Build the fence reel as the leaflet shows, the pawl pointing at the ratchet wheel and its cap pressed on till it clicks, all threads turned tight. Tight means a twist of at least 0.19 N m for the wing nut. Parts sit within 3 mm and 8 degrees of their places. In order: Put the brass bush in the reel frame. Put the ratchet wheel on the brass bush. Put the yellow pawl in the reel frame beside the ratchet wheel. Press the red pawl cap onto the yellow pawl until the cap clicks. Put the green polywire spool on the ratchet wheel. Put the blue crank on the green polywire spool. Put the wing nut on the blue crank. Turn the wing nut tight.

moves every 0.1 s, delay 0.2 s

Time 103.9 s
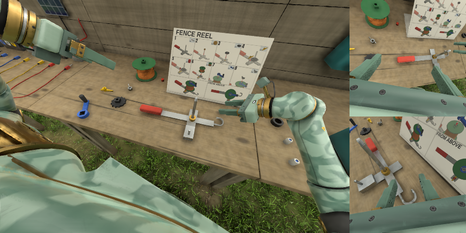C553 R546593331437558552563500577048e592589235 L444546332546575547582485445110e377563295

B520471514
B516476512
B512482509
B508489506
hold
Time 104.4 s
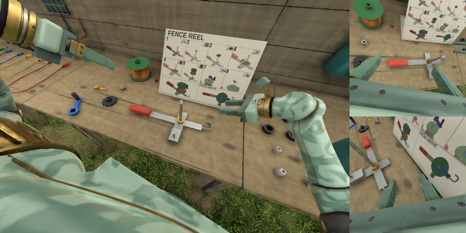C553 R546593331437558552563500577048e594589236 L444546332546575547582485445110e378563295

hold
hold
hold
hold
hold
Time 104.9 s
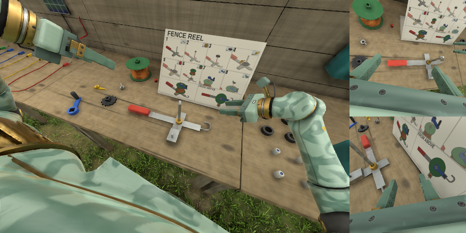C553 R546593331437558552563500577048e595589236 L444546332546575547582485444110e379563295

hold
L494506504502498500487
L489514510503497500460
L482524517504497500470
L475532523505497500474
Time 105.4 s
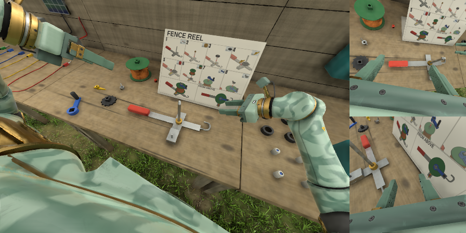C553 R546593331437558552563500577048e595589236 L443547333546574549582485445097e379565294

L471535525506497500500
L470537525506496501500
L470539523506493501500
L469541521507489501500
L470543517507485501500e520528461
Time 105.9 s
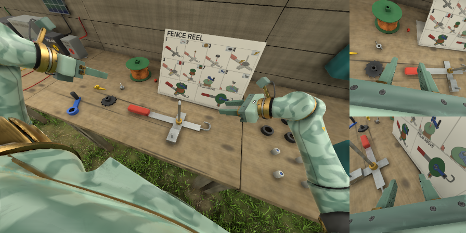C553 R546593331437558552563500577048e595589236 L428567346541569559586491450044e383584278

L471544514506483502500e516520458
L473545512505483502500e521520463
L478543511505484501500
L486535511504488501500
L493524509503492501500
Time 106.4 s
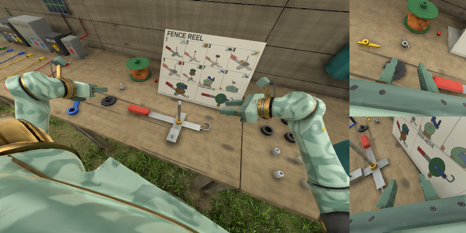C553 R546593331437558552563500577048e595589237 L414589354523564573596498472044e393598257

L498512505
hold
hold
hold
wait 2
L499499500
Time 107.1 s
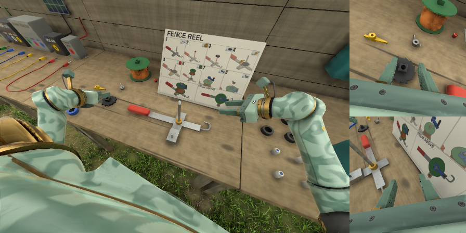C553 R546593331437558552563500577048e595590236 L410601357512561578599500484044e403604253

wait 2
L500499499
hold
L500501500
L499508502500499500500
L498515505
L498517506
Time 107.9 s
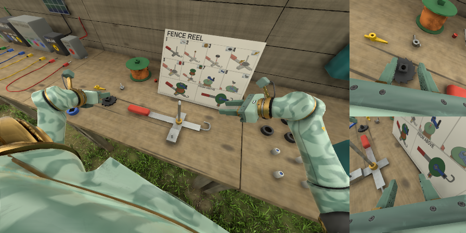C553 R546593331437558552563500577048e595590236 L410601357512561578599500484044e402604253

L498517505
L499515504
L500512503
L500506502
hold
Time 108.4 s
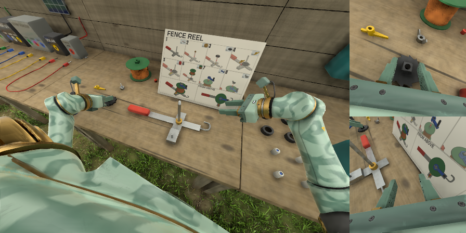C553 R546593331437558552563500577048e595589236 L409609360512561578599500485044e406606252

hold
L500500499500500500460
L500500499500500500460
L500499500500500500461
L500499500
hold
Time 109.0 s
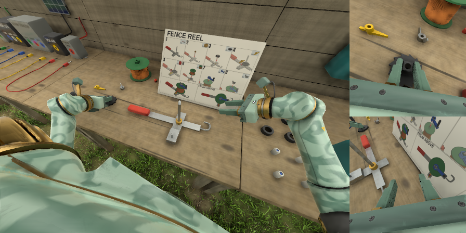C553 R546593331437558552563500577048e595589236 L409611360512561578599500485021e407607252

hold
L500488499
L500477499
L503475498500505500500
L507477497501510500500e484491507
